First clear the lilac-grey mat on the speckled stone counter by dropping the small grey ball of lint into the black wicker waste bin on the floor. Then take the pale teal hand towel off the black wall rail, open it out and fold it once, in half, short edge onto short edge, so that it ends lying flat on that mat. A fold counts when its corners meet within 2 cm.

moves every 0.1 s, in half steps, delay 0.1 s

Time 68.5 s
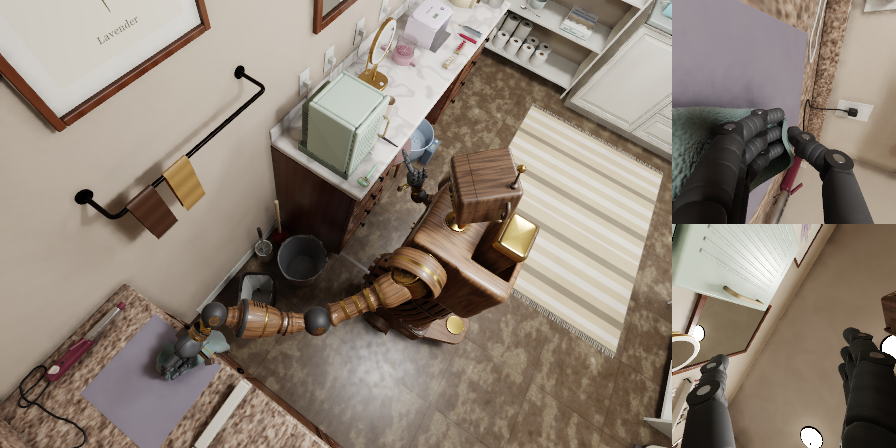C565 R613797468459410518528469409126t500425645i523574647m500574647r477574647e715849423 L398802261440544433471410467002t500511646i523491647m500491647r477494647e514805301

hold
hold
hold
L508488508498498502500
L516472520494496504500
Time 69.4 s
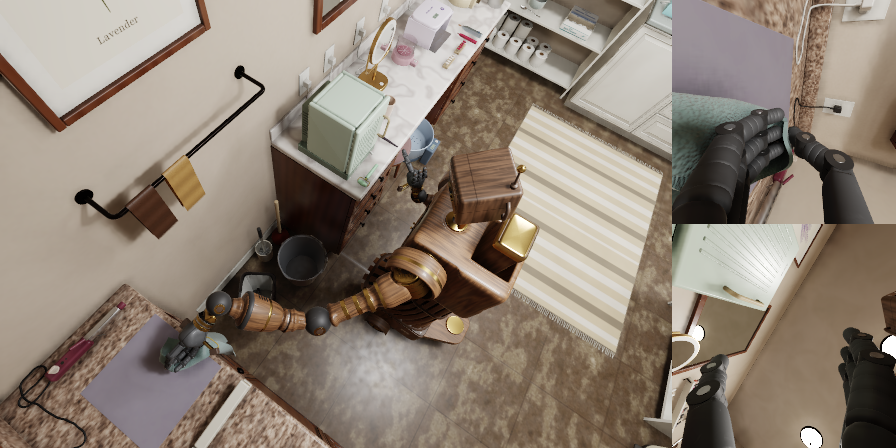C565 R613797468459410518528469409126t500425645i523574647m500574647r477574647e715849423 L402793268441537428476407472002t500511646i523491647m500491647r477494647e514807301

L533440549488494510500
L531438547488494510500
L531436547488494510500
L531436545488492510500
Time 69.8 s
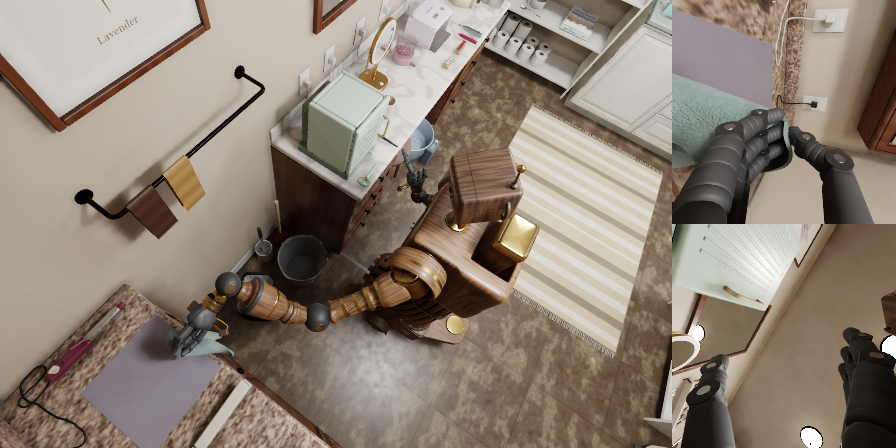C565 R613797468459410518528469409126t500425645i523574647m500574647r477574647e715849423 L410780278442527423483404479002t500511646i523491647m500491647r477494647e514810305

L529436545490492508500
L527436545490492508500
L529434545488492508500
L529434545488490508500
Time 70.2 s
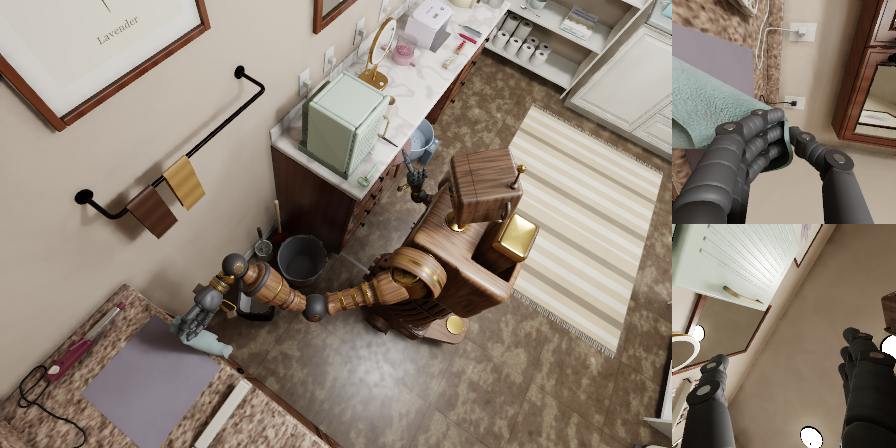C565 R613797468459410518528469409126t500425645i523574647m500574647r477574647e715849423 L416766288445517418490401486002t500511646i523491647m500491647r477494647e511810315

L529434545490490508500
L529436545490492508500
L529436545490492508500
L527438541492492508500
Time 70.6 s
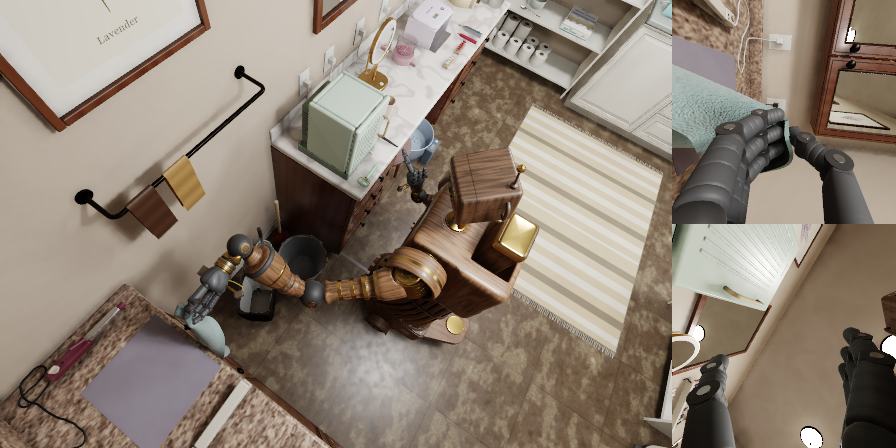C565 R613797468459410518528469409126t500425645i523574647m500574647r477574647e715849423 L422752298450507414496400494002t500511646i523491647m500491647r477494647e509808327

L521450534492492504500
L516464524492492502500
L508482512
L504494504
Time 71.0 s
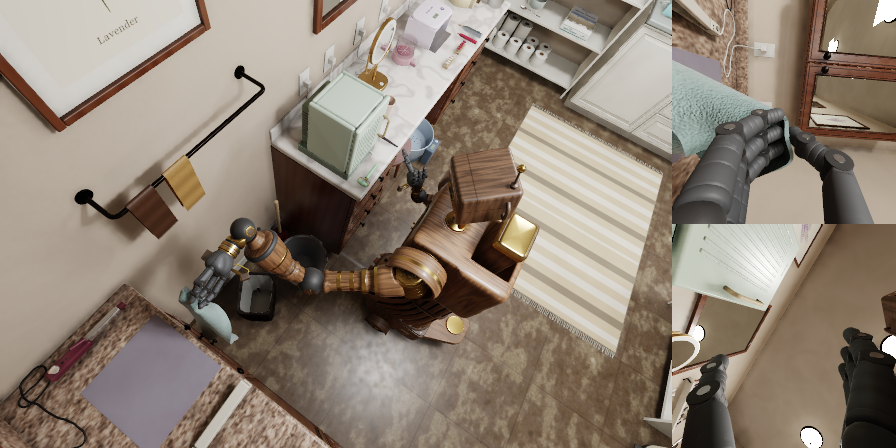C565 R613797469459410518528469409126t500425645i523574647m500574647r477574647e715849423 L427740306455501411500400499002t500511646i523491647m500491647r477494647e507804337

hold
hold
hold
L500498498
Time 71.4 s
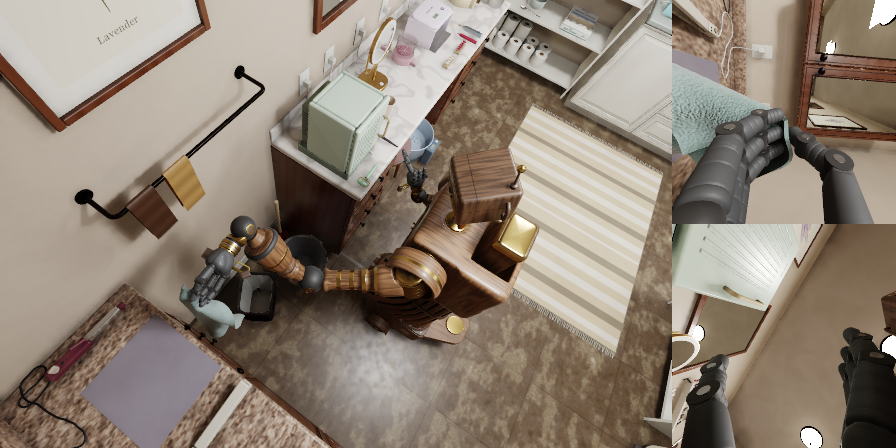C565 R613797468459410518528469409126t500425645i523574647m500574647r477574647e715849423 L428740306455500411500400500002t500511646i523491647m500491647r477494647e507804338

hold
R500492500e500494498 L500492500e500492502
R500480500e500482498 L500480500e500480502
R502468500e500468498 L502466500e500466500
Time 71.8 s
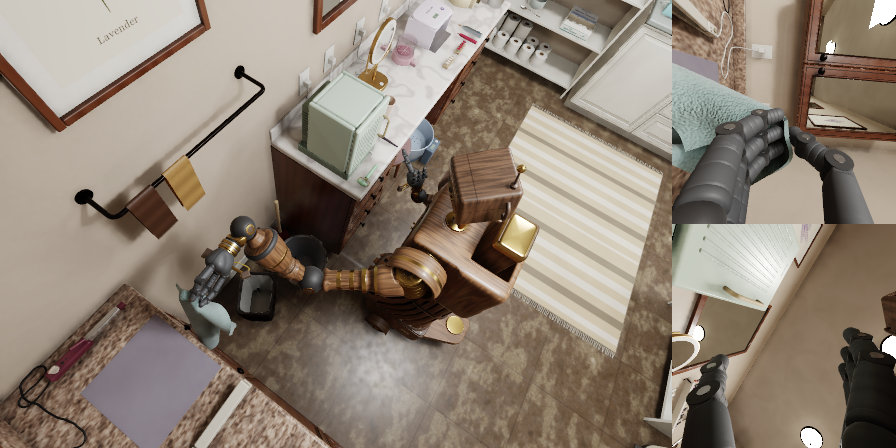C565 R613796468459410518528469409126t500425645i523574647m500574647r477574647e715849423 L428739306455500411500400500002t500511646i523491647m500491647r477494647e507803338

R502456500e502458502 L502456500e500458502
R500446500e502456506 L500446500e498450504
R500448500e502458504 L500448500e498450504
R502456500e500458500 L502454500e500456502
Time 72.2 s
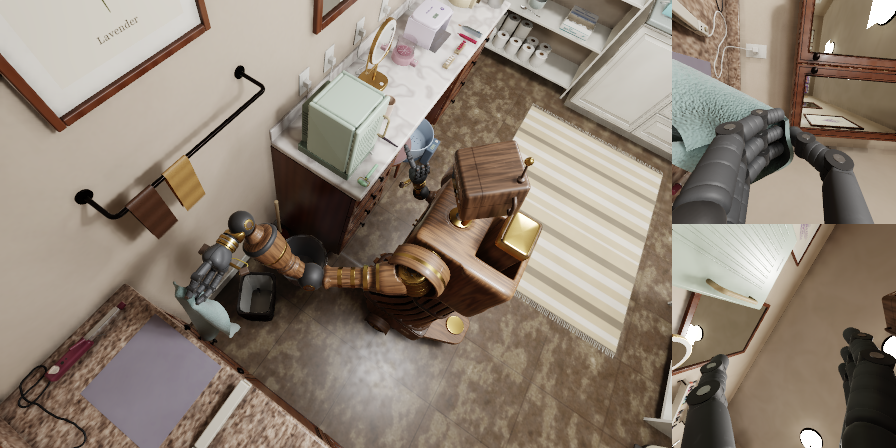C565 R613787468459410518528469409126t500425645i523574647m500574647r477574647e715841424 L428730306455500411500400500002t500511646i523491647m500491647r477494647e507794338

R502460498e500458498 L502460498e500460500
R500460498e500460498 L500460498e500460500
R500462500e500460500 L500460500e500460500
R500460500e500460500 L502458500e500460500
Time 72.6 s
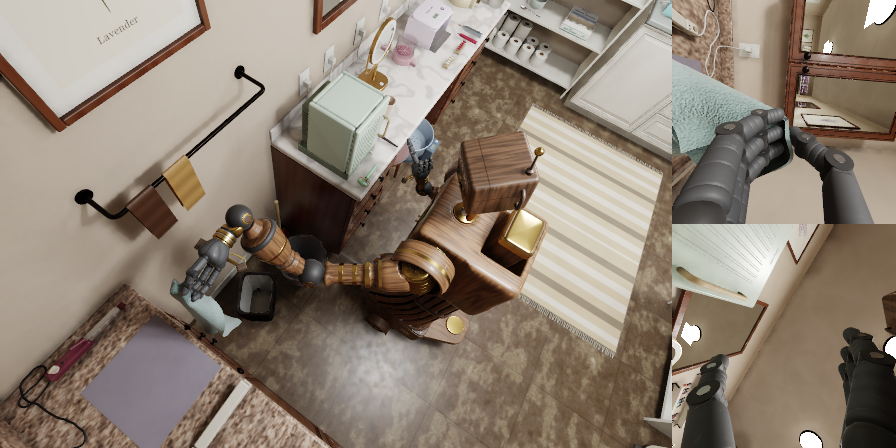C565 R613777468459410518528469409126t500425645i523574647m500574647r477574647e716832424 L428721306455500411500400500002t500511646i523491647m500491647r477494647e507785338

R502460500e500460500 L502460500e500460500
R502460500e500460500 L500462500e500460500
R500462500e500460498 L500462500e500462500
R500470500e496462494 L500468500e502466498
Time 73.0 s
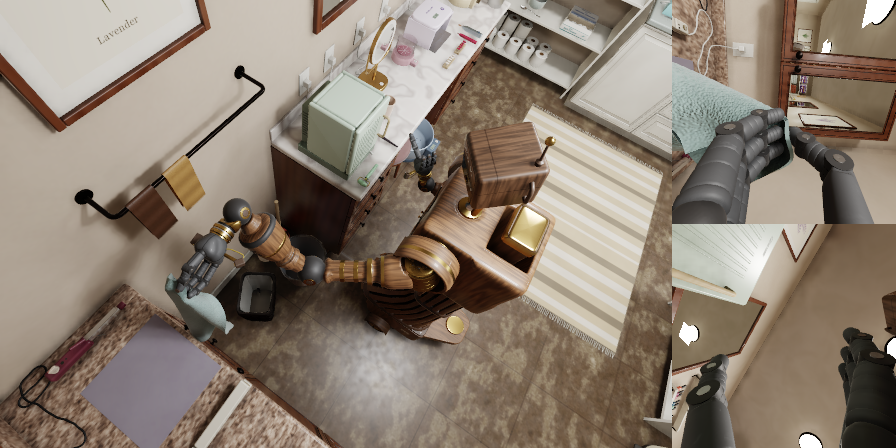C565 R613769468459410518528469409126t500425645i523574647m500574647r477574647e716823424 L428712306455500411500400500002t500511646i523491647m500491647r477494647e507776338

R500482500e496472494 L502480500e502478496
hold
hold
hold
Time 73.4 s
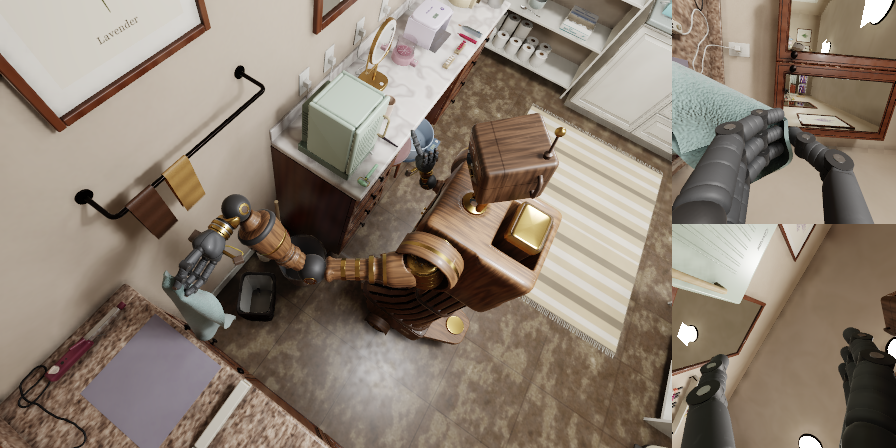C565 R613765468459410518528469409126t500425645i523574647m500574647r477574647e715817423 L428708306455500411500400500002t500511646i523491647m500491647r477494647e507771337

hold
hold
hold
hold
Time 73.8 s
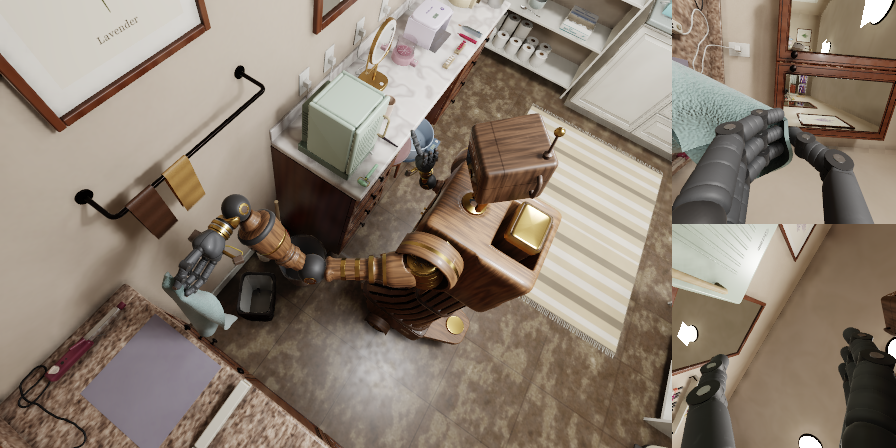C565 R613765468459410518528469409126t500425645i523574647m500574647r477574647e715817423 L428708306455500411500400500002t500511646i523491647m500491647r477494647e507771338

hold
hold
hold
hold
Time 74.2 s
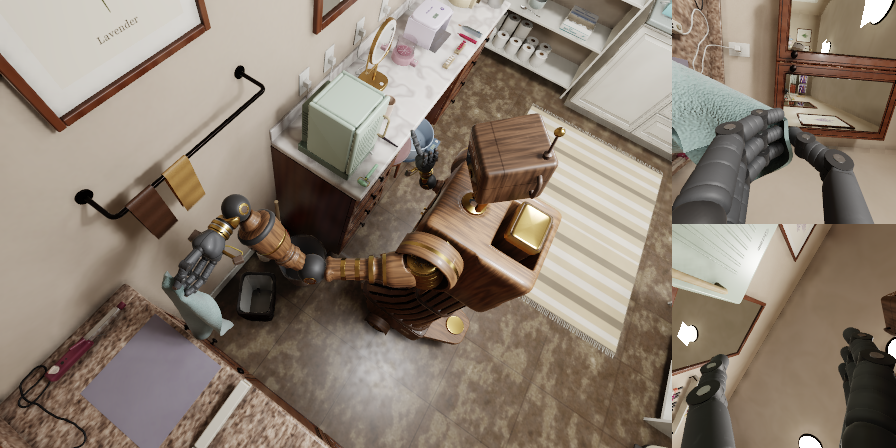C565 R613765468459410518528469409126t500425645i523574647m500574647r477574647e715817423 L428708306455500411500400500002t500511646i523491647m500491647r477494647e507771338

hold
hold
hold
hold
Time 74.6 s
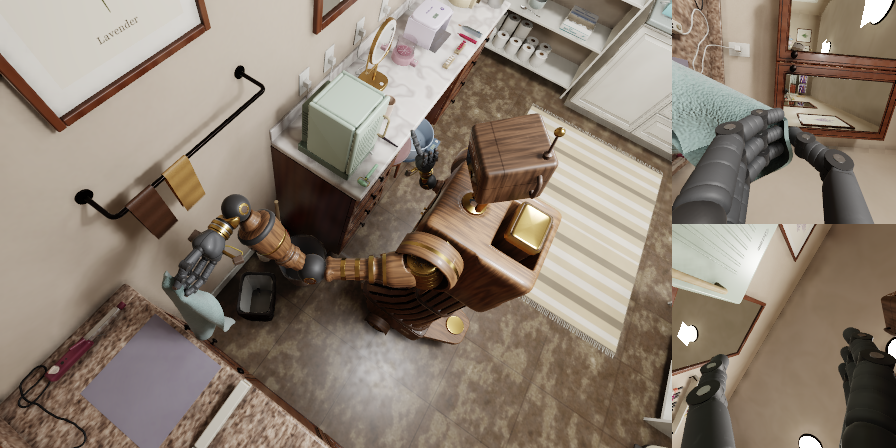C565 R613765468459410518528469409126t500425645i523574647m500574647r477574647e715817423 L428708306455500411500400500002t500511646i523491647m500491647r477494647e507771338

hold
hold
hold
hold
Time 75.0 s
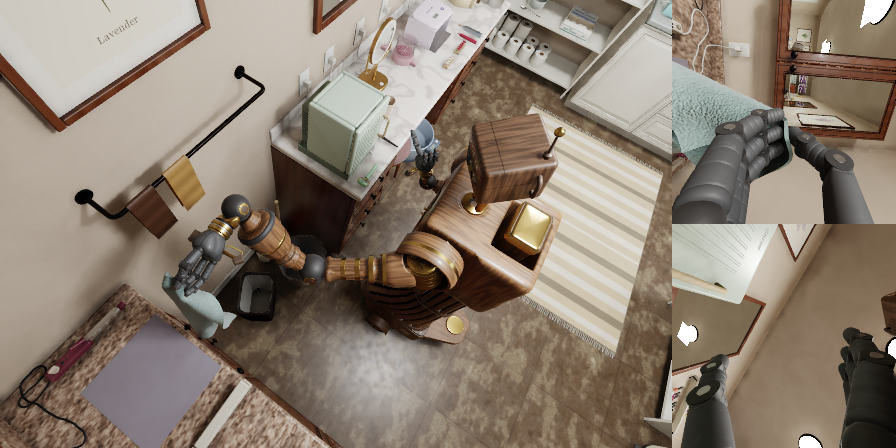C565 R613765468459410518528469409126t500425645i523574647m500574647r477574647e715817423 L428708306455500411500400500002t500511646i523491647m500491647r477494647e507771338

hold
hold
hold
hold
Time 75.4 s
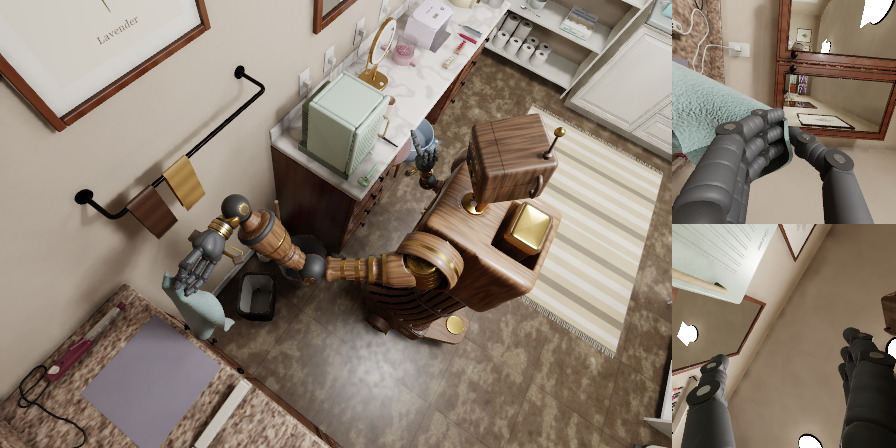C565 R613765468459410518528469409126t500425645i523574647m500574647r477574647e715817423 L428708306455500411500400500002t500511646i523491647m500491647r477494647e507771338

hold
hold
hold
hold
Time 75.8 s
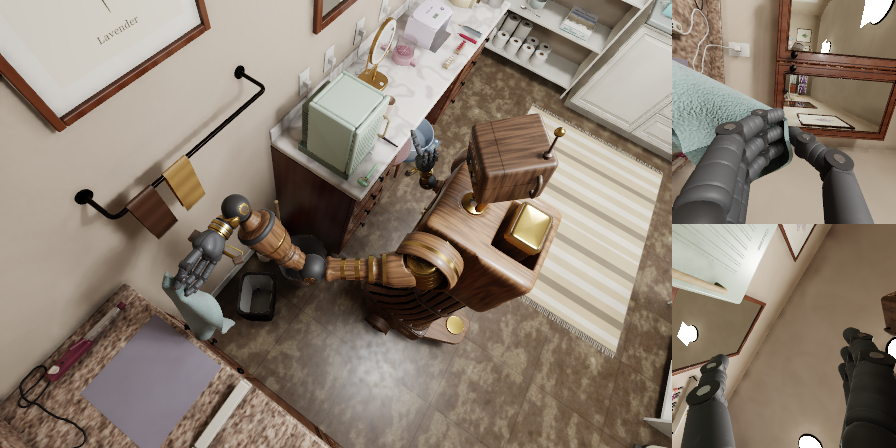C565 R613765468459410518528469409126t500425645i523574647m500574647r477574647e715817423 L428708306455500411500400500002t500511646i523491647m500491647r477494647e507771338

hold
hold
hold
hold
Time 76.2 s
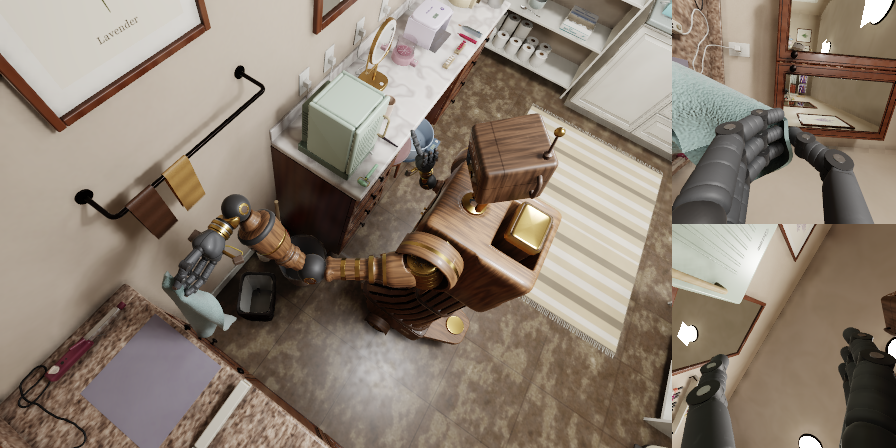C565 R613765468459410518528469409126t500425645i523574647m500574647r477574647e715817423 L428708306455500411500400500002t500511646i523491647m500491647r477494647e507771338

hold
hold
hold
hold
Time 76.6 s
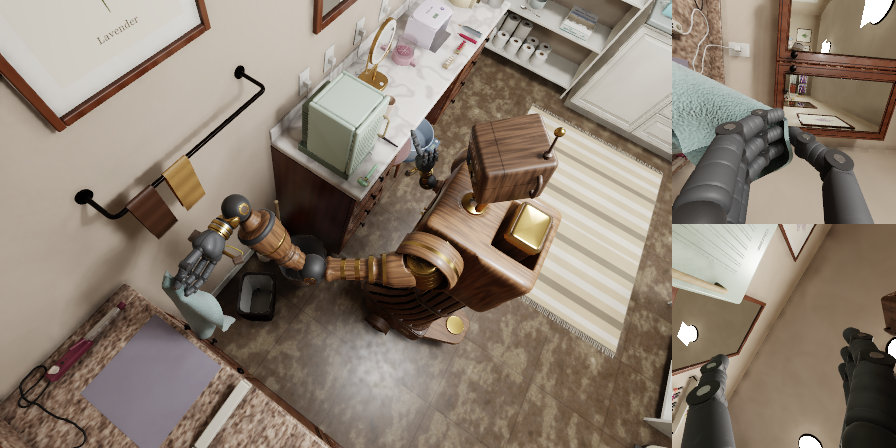C565 R613765468459410518528469409126t500425645i523574647m500574647r477574647e715817423 L428708306455500411500400500002t500511646i523491647m500491647r477494647e507771338

hold
hold
hold
hold
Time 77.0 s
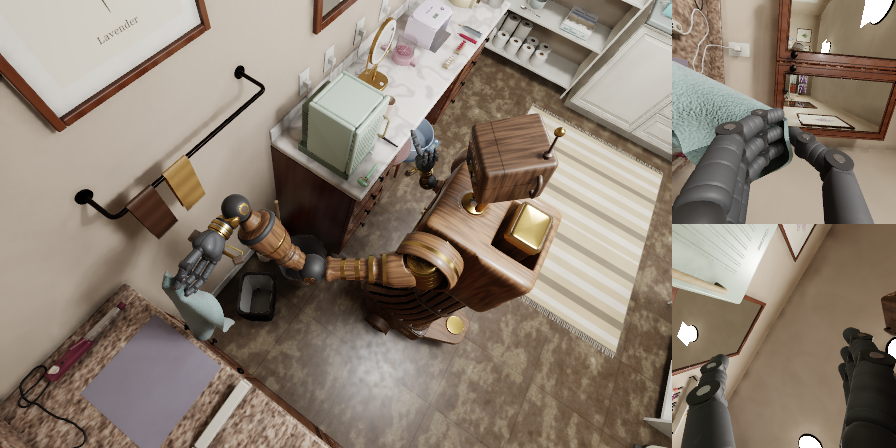C565 R613765468459410518528469409126t500425645i523574647m500574647r477574647e715817423 L428708306455500411500400500002t500511646i523491647m500491647r477494647e507771338

hold
hold
hold
hold
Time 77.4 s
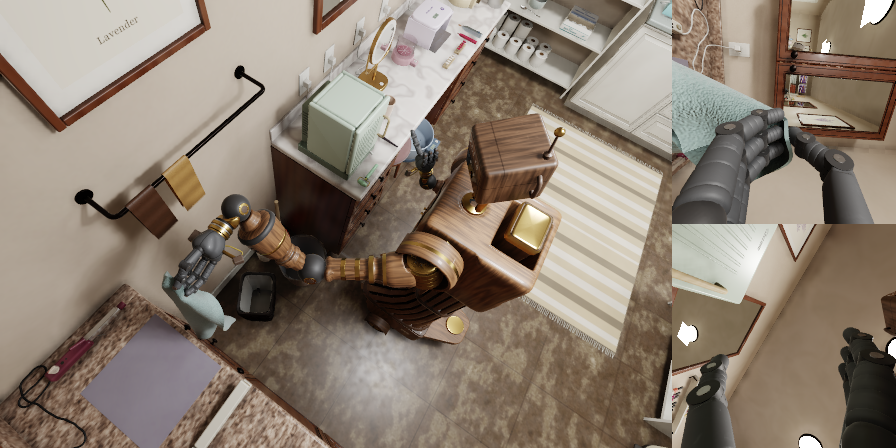C565 R613765468459410518528469409126t500425645i523574647m500574647r477574647e715817423 L428708306455500411500400500002t500511646i523491647m500491647r477494647e507771338

hold
L490500486500498500500
L479500472500496500500
L471498457500496500500
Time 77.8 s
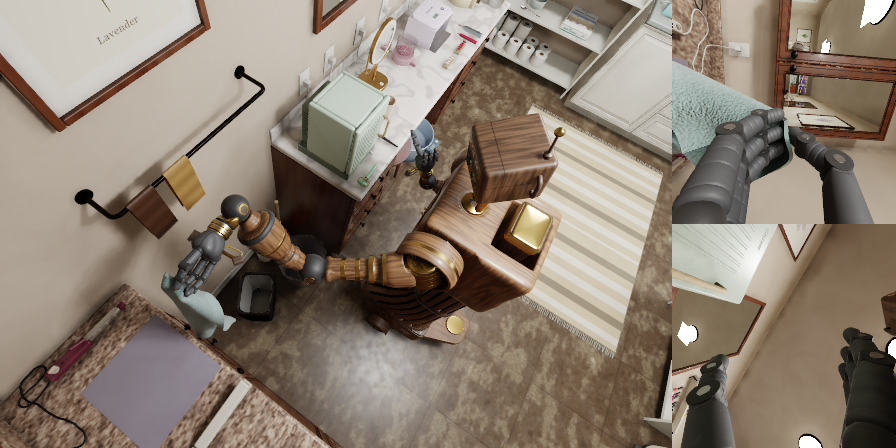C565 R613765468459410518528469409126t500425645i523574647m500574647r477574647e715817423 L427708305456500410500400500002t500511646i523491647m500491647r477494647e507771337

L467498449500496500500
L465498447500496500500
L463502449
L463504447
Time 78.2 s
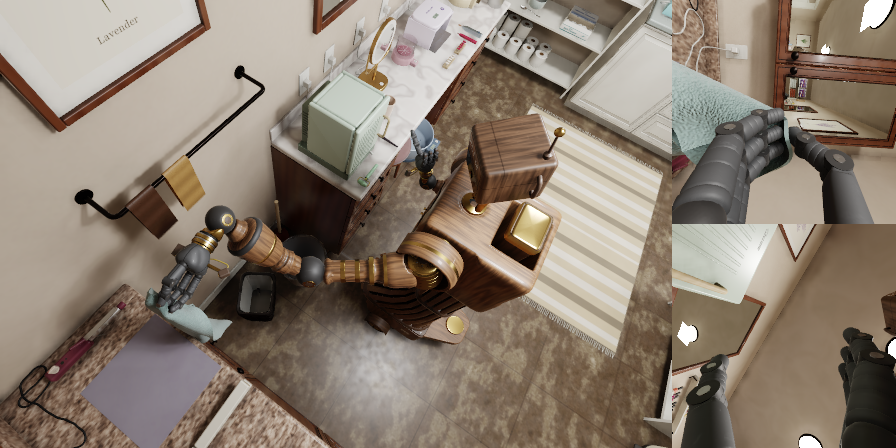C565 R613765468459410518528469409126t500425645i523574647m500574647r477574647e715817423 L420708295459500409500400500002t500511646i523491647m500491647r477494647e505765333

L463506447
L465510447500502500500
L467512449500504500500
L467514449500506500500
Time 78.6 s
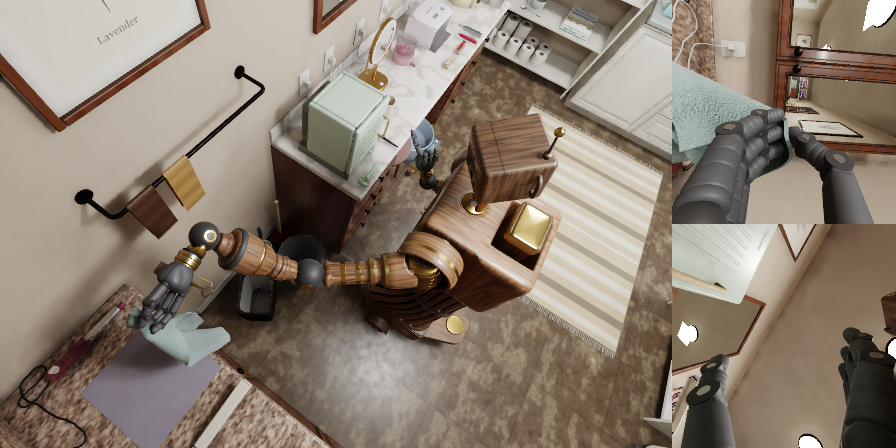C565 R613765468459410518528469409126t500425645i523574647m500574647r477574647e715817423 L412709283459500409500400500002t500511646i523491647m500491647r477494647e504760329

L467518449500508500500
L467520449500510500500
L469520451500510500500
L475516458500510500500
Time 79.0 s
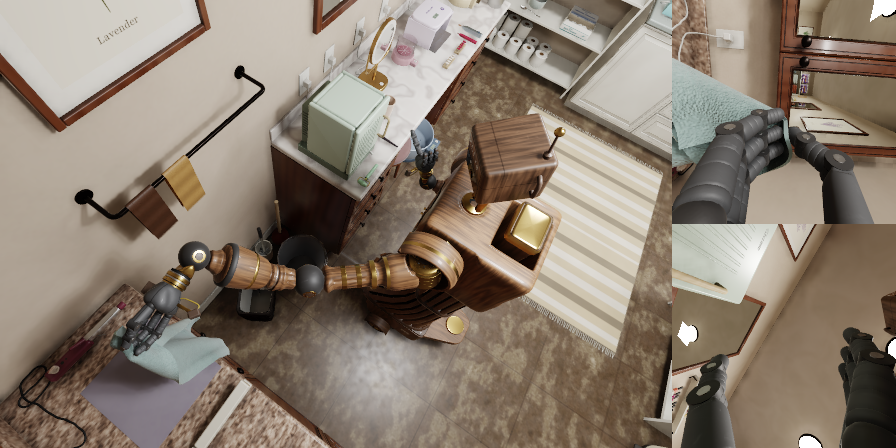C565 R613765468459410518528469409126t500425645i523574647m500574647r477574647e715817423 L404713272454500411500400500002t500511646i523491647m500491647r477494647e505757323

L479512468500508502500
L488506482
L496500496500502500500
hold
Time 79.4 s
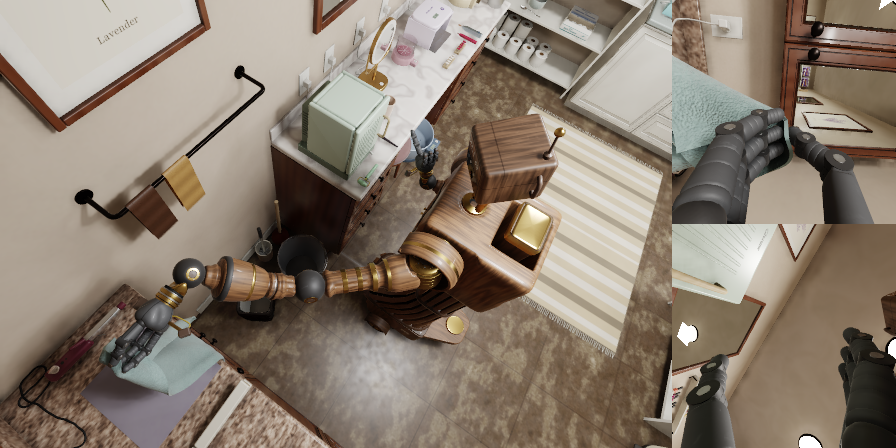C565 R613764468459410518528469409126t500425645i523574647m500574647r477574647e715817423 L399716265450500414500400500002t500511646i523491647m500491647r477494647e505755319

hold
hold
hold
hold
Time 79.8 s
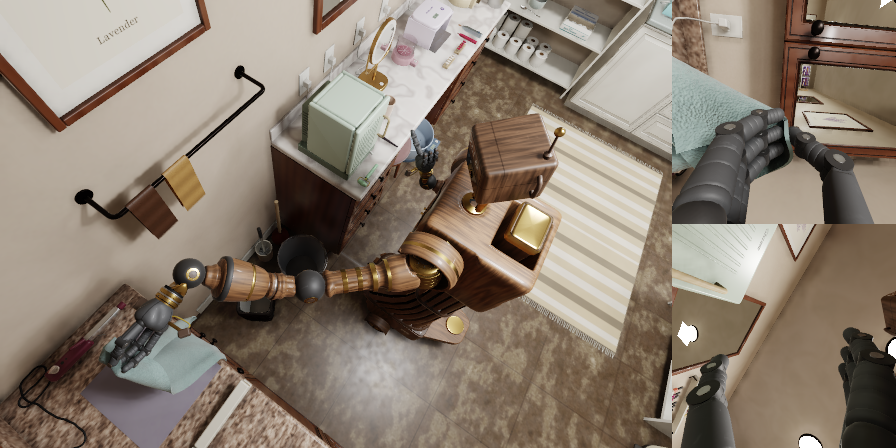C565 R613765468459410518528469409126t500425645i523574647m500574647r477574647e715817423 L399716265449500414500400500002t500511646i523491647m500491647r477494647e505755319

hold
hold
hold
hold
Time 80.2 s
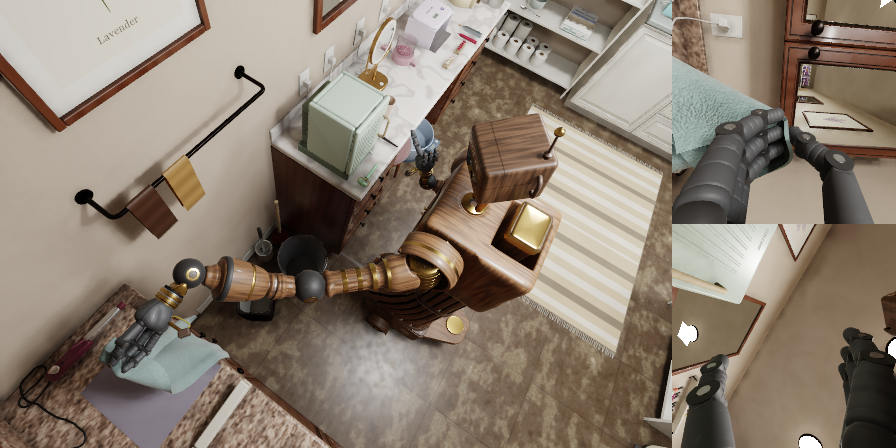C565 R613765468459410518528469409126t500425645i523574647m500574647r477574647e715817423 L399716265449500414500400500002t500511646i523491647m500491647r477494647e505755319

hold
hold
hold
hold
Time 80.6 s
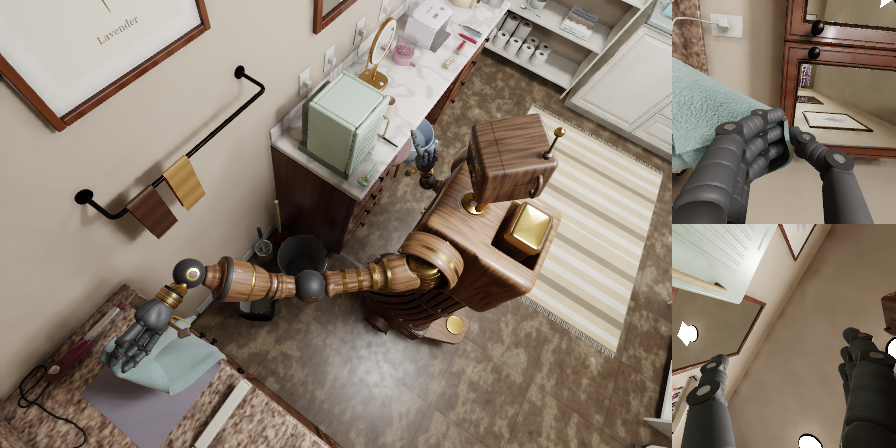C565 R613765468459410518528469409126t500425645i523574647m500574647r477574647e715817423 L399716265449500414500400500002t500511646i523491647m500491647r477494647e505755319

hold
hold
hold
hold
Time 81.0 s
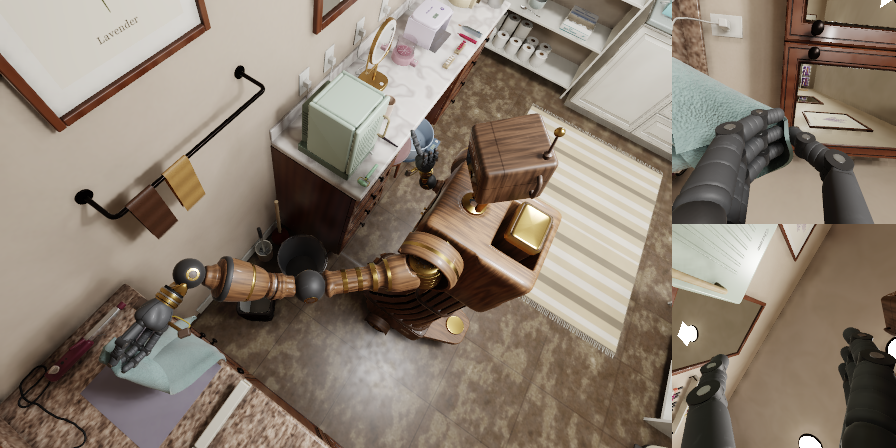C565 R613765468459410518528469409126t500425645i523574647m500574647r477574647e715817423 L399716265449500414500400500002t500511646i523491647m500491647r477494647e505755319

hold
hold
hold
hold
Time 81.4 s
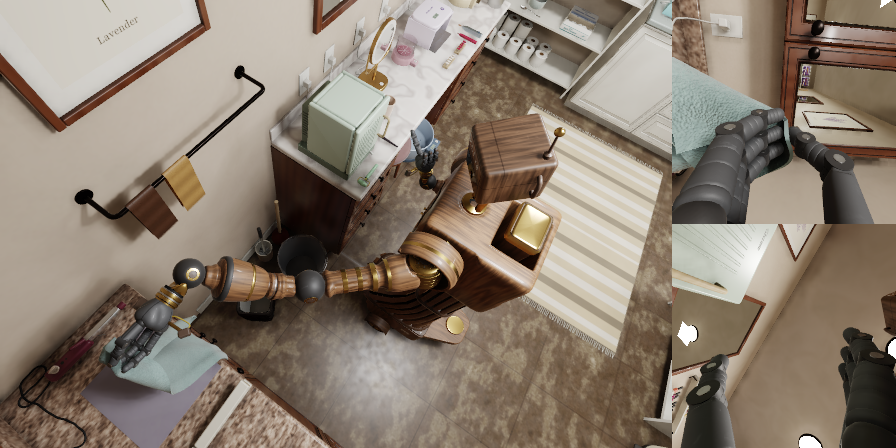C565 R613765468459410518528469409126t500425645i523574647m500574647r477574647e715817423 L399716265449500414500400500002t500511646i523491647m500491647r477494647e505755319

hold
hold
hold
hold
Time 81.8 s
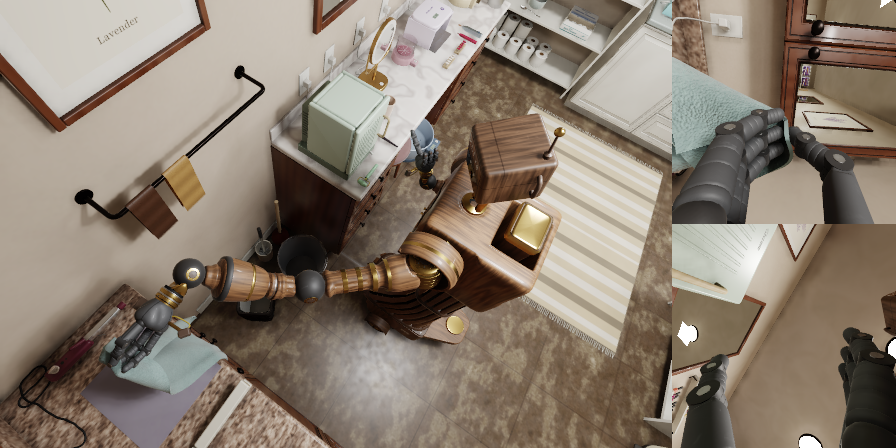C565 R613765468459410518528469409126t500425645i523574647m500574647r477574647e715817423 L399716265449500414500400500002t500511646i523491647m500491647r477494647e505755319

hold
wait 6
L490494512500506500500
L480490526500512500500
L471486537500514502500
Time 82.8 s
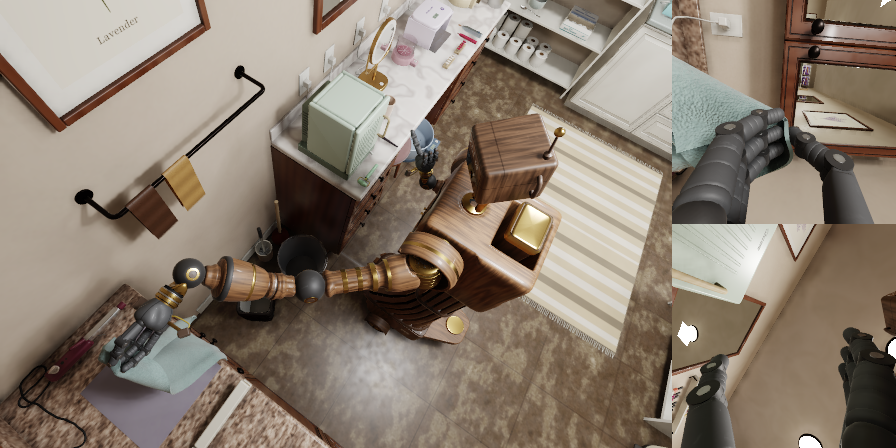C565 R613765468459410518528469409126t500425645i523574647m500574647r477574647e715817423 L398716266448500415500400500002t500511646i523491647m500491647r477494647e505755319

L467484541500516502500
L469486537500516500500
L475488530500512498500
L486492518500508500500
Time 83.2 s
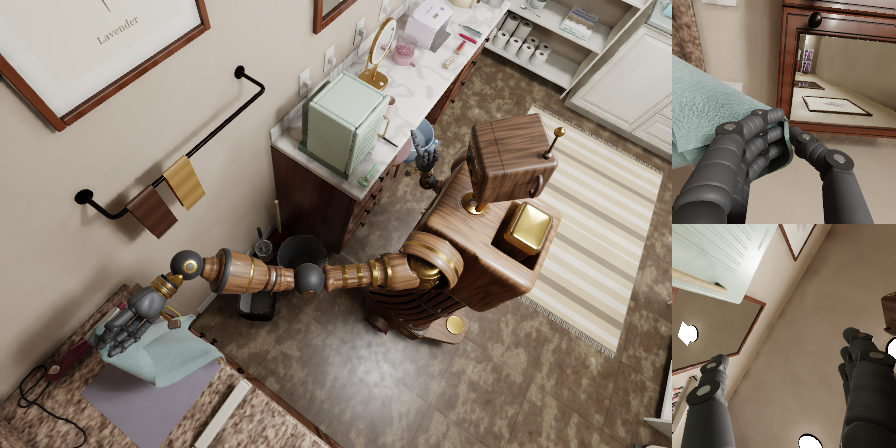C565 R613765468459410518528469409126t500425645i523574647m500574647r477574647e715817423 L391713274439500421500400500002t500511646i523491647m500491647r477494647e504751323

hold
hold
L500500498
hold
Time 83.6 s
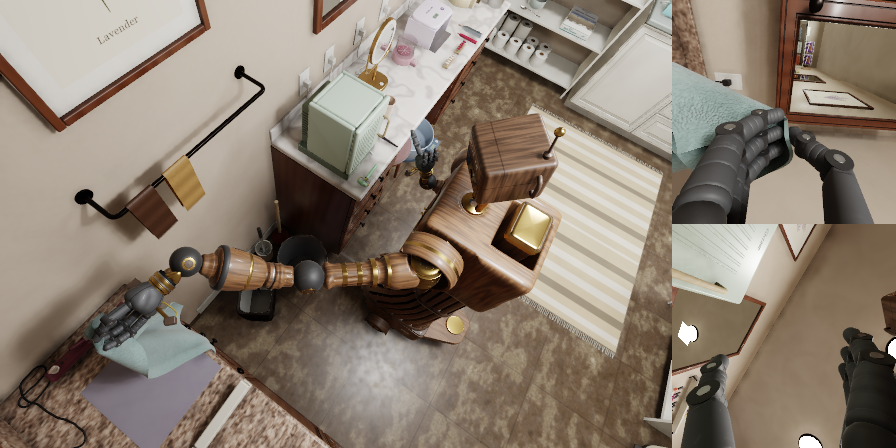C565 R613765468459410518528469409126t500425645i523574647m500574647r477574647e715817423 L389712277436500423500400500002t500511646i523491647m500491647r477494647e504750324

hold
hold
hold
hold
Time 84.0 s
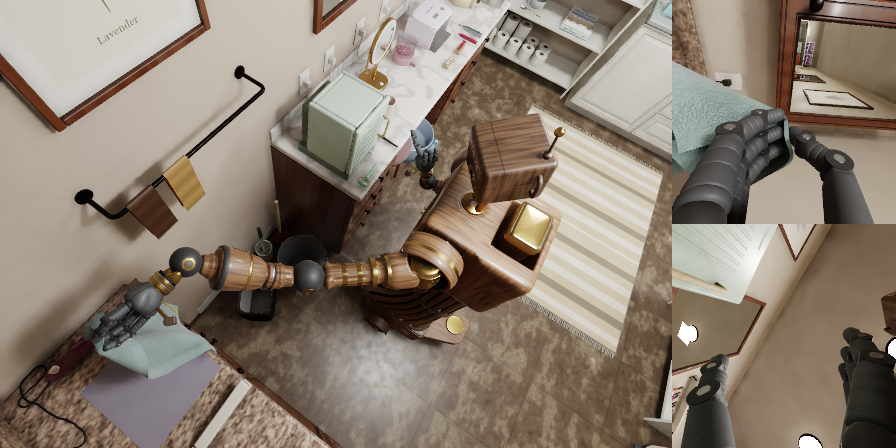C565 R613765468459410518528469409126t500425645i523574647m500574647r477574647e715817423 L389712277436500423500400500002t500511646i523491647m500491647r477494647e504750324

hold
hold
hold
hold
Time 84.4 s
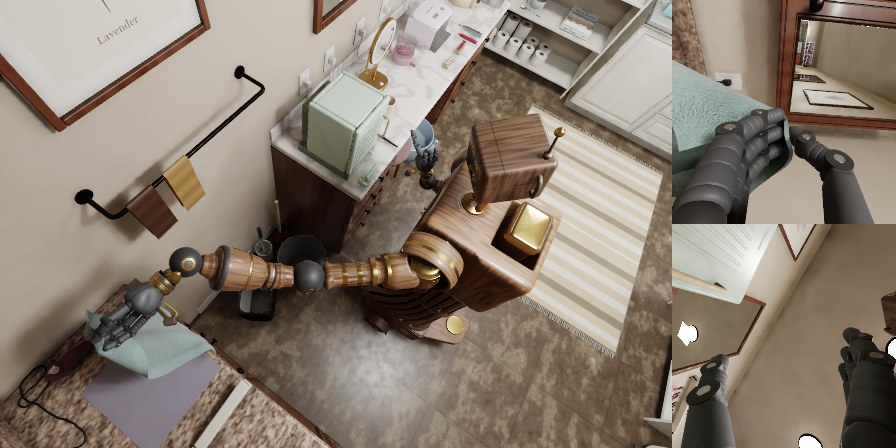C565 R613765468459410518528469409126t500425645i523574647m500574647r477574647e715817423 L389713277436500423500400500002t500511646i523491647m500491647r477494647e504750324

hold
hold
hold
hold
